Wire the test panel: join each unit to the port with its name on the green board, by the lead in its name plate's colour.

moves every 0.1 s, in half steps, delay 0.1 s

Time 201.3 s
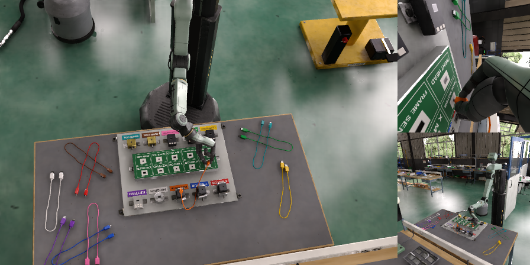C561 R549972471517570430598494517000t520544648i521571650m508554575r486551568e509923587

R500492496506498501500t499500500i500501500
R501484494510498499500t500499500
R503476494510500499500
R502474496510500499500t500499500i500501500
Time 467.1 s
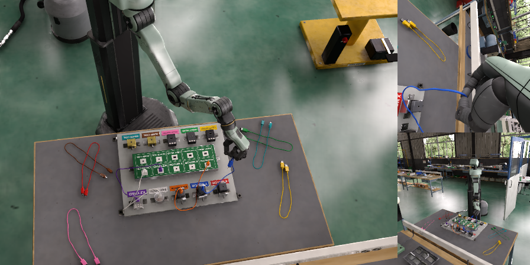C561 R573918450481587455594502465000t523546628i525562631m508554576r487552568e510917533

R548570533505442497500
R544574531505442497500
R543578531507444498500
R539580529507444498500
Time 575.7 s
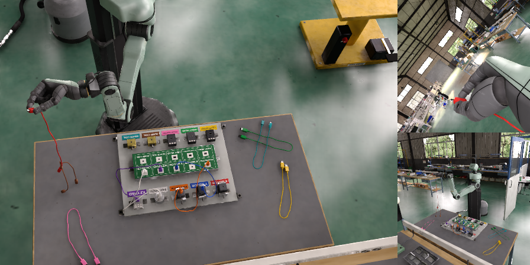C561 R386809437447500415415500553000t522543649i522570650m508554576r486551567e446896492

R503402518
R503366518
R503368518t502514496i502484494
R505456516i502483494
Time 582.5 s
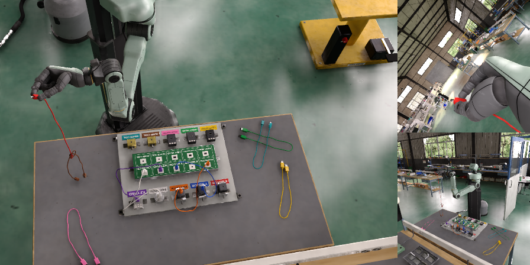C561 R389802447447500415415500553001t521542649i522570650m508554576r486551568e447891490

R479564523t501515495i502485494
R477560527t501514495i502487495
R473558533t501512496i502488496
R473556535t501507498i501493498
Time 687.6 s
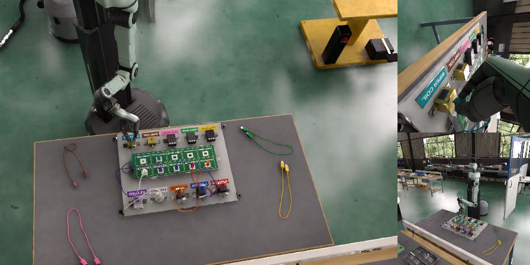C561 R452971498511568428598504518000t519542648i521569650m508554575r486552567e438968603

R498500496504502500500t502504499i501495499
R498492494508502494500t500499500i500501500
R498482492512500488500
R498476492515500487500t499500500
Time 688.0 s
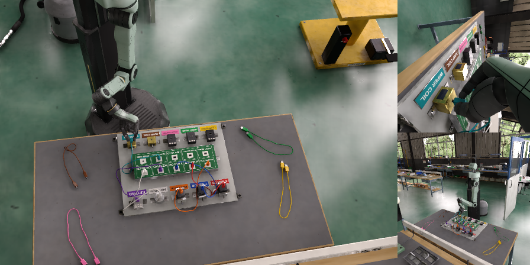C561 R452970498512571431598500517002t520541649i521571651m508554575r486552567e437968601

R498476494513500486500t499500500i500501500
R498486498t500497500i500502500
R500496500502500498500t500495500i499505500m500499503r500499503
Rt500497500m500499505r500497507
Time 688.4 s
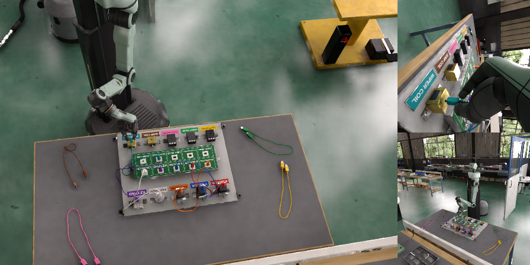C561 R451966497518575436598492517005t519539649i521573651m508554575r486552567e435967594

Rm500499509r500497508
Rt500503500i500496499m500500511r500498509
R500500498t500505500i501492499m500500509
R500500496t500505500i501493500
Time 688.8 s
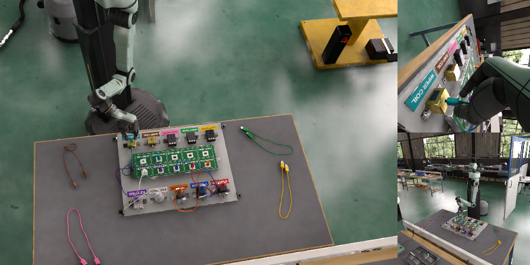C561 R452966497518575436598491517006t519538649i521574650m508552587r486548578e435967594

Rt500505500i500495500
Rt500504500i501495500
Rt500502500i500499500
Rt501503498i501495498m500500499r500500499
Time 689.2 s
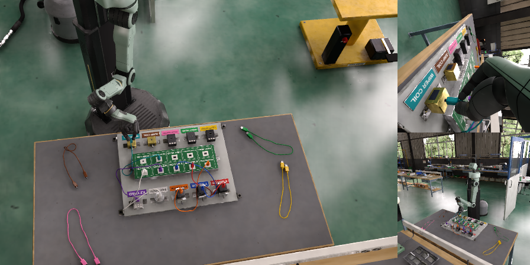C561 R452966497518575436598492517000t519543649i522568651m508552590r486548580e434967594

Rt501505498i501493497m500500496r500500497
Rr500500496
Rt501505499m500500496
Ri501495499m500500496r500500497
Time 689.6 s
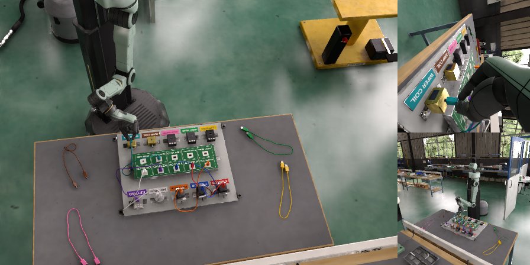C561 R452966497518575436598492517000t519544648i522566649m508552586r486548577e434967594

Rr500501498
R500502502m500500499r500501499
R500506502m500500502r500500501
R500508500i501494498
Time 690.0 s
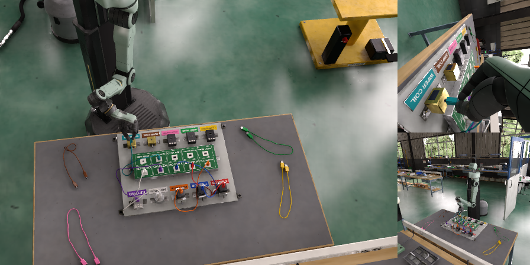C561 R452966497518575436598492517000t519544648i522566650m508552583r486549574e434967594

R498512500t501505499m500500502r500500502
R498514500
R496518500
R496520498502500500500
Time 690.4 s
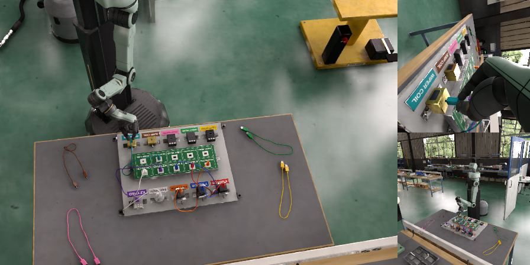C561 R451967497518574436598491518000t518545648i522567650m508552585r486549576e435967594

R498518498
R498520498
R496522496
hold
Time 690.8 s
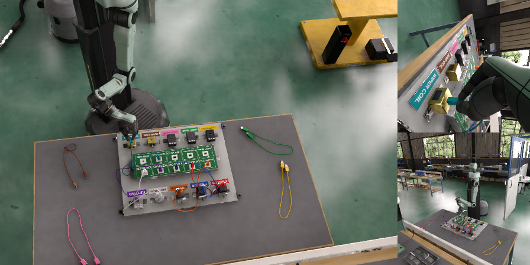C561 R451968497519574435598491518000t518546648i522568650m508552585r486549576e435967595

hold
R498512494
R498504494t502499500i501497499m500500501r500500501
R498502494t501491501i499506500m500500503r500499502
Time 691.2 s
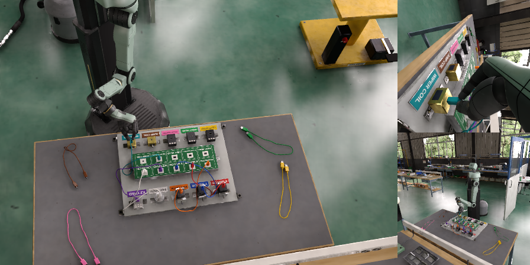C561 R451967497519574436598491518000t518546648i522568650m508552585r486549576e435967595

Rt501486501i499512500m500500504r500499503
Ri498513500
Ri499509500
Ri499503500
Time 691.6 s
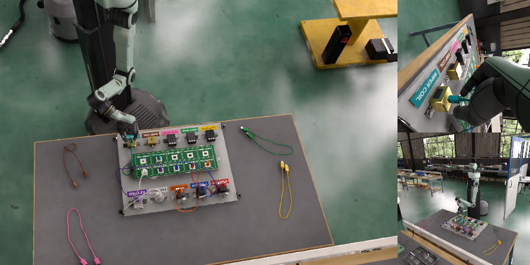C561 R450968497518575436598491517014t519533649i520580650m508552589r486548579e434967594

hold
R500500502i500499500
R500494508
R499488516
R499478528
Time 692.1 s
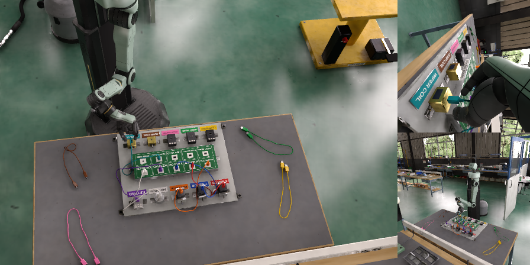C561 R450967497518575436598491517016t520532649i520581650m508552590r486548579e435967595

R505470536
R529462533
R557456524
R581454515500500502500
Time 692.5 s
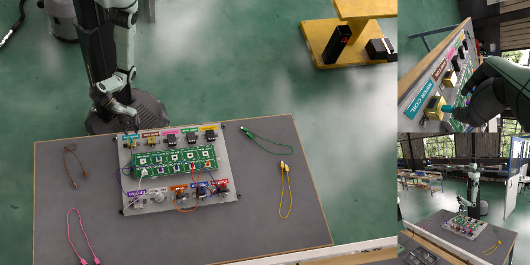C561 R453961504518575436598491517016t520532649i520581650m508552589r486548579e436967597

R598452510500500502500
R602450508500498502500
R600452508500498502500
R598456508498498502500
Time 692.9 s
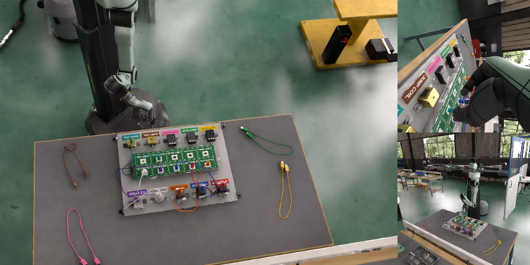C561 R473950507516575436598494517016t520532649i520581650m508552589r486548579e438967594

R598456508
R598458506498500500500
R600460506500500502500
R604462508
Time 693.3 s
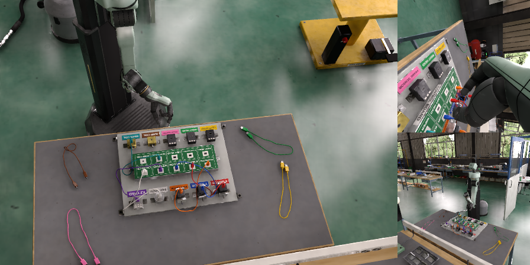C561 R495940509514575435599496517016t520532649i520581650m508552589r486548579e445965584

R608464506500498502500
R610466506
R610472508498498500500
R602480508498498502500
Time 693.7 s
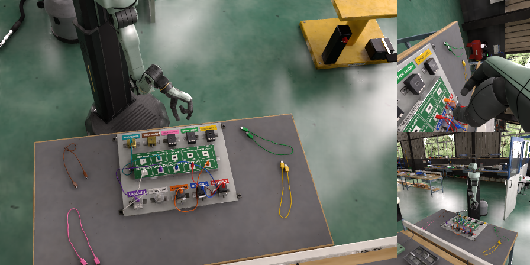C561 R518932510512576436599499517016t520532649i520581650m508552589r486548579e459960574

R576488507
R548494504
R522498499
hold
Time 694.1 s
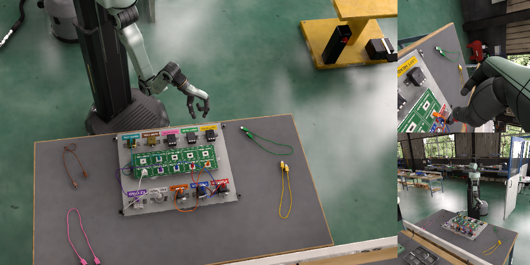C561 R535929512511575435598500517016t520532649i520581650m508552589r486548579e470956572

R500500500
hold
R500500500
B500500504
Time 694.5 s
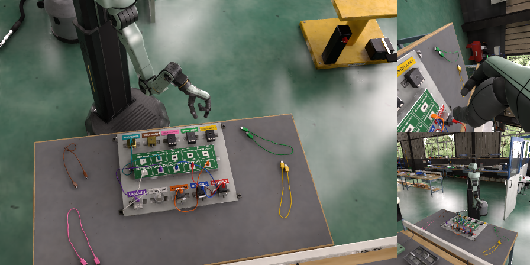C561 R537929512512575435598500518016t520532649i520581650m508552589r486548579e471956572

B500500512
B500500520
R502500502 B500500528
B500500534
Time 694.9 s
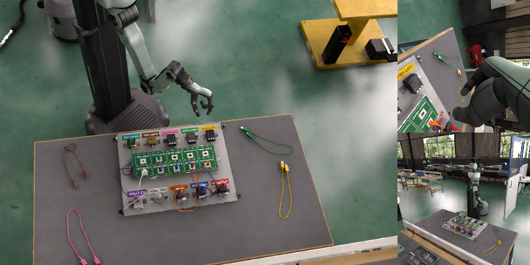C561 R541929517515575436598500522016t520532649i520581650m508552589r486548579e472956574

B500500541
B500500546
R502500502 B500500552
B500500556
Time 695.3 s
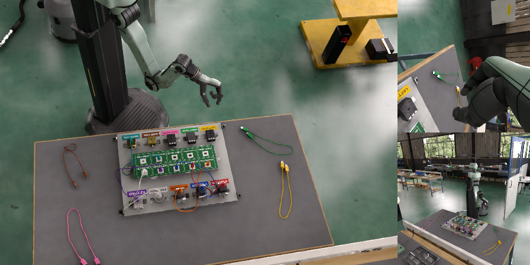C561 R554929533523575438594500535016t520532649i520581650m508552589r486548579e478956580

B500500559
B500500562
B500500565
B500500565
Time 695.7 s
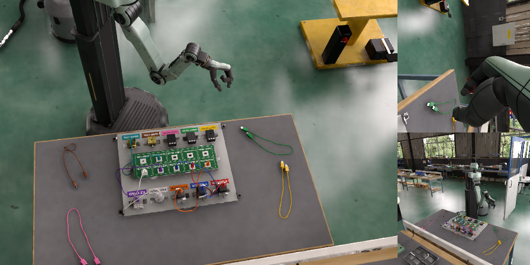C561 R568929560534575444586500552016t520532649i520581650m508552589r486548579e484956591

B500500565
B500500565
B500500563
B500500560
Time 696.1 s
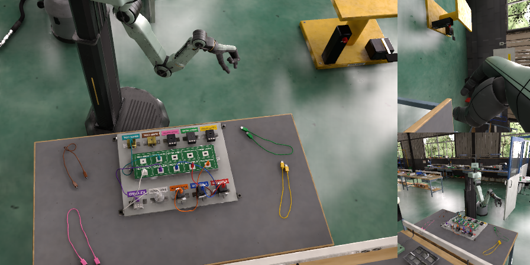C561 R577929590545575452573500568016t520532649i520581650m508552589r486548579e489956604

B500500557
B500500552
B500500547
B500500542
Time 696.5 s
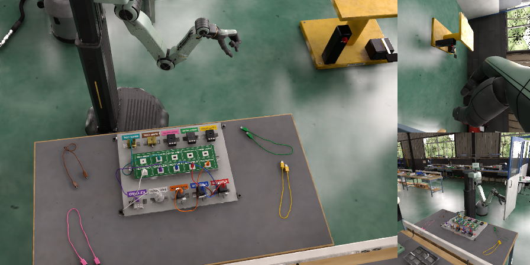C561 R580929617553575460561500580016t520532649i520581650m508552589r486548579e491956615

B500500536
R500500497 B500500528
B500500521
B500500514
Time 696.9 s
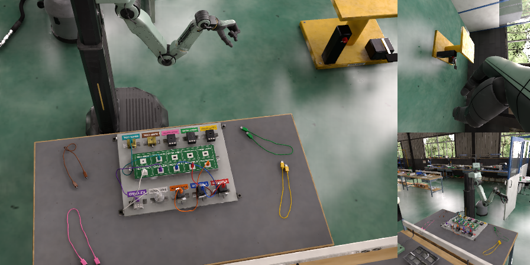C561 R580929633556575466552500585016t520532649i520581650m508552589r486548579e491956623

R500500497
B505500499
B516500496
B528500493
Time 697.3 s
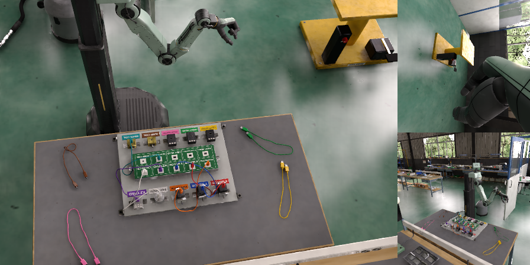C561 R580929635557575467551499586016t520532649i520581650m508552589r486548579e492956624

B538500489
B546499487
B552499486
B554499487
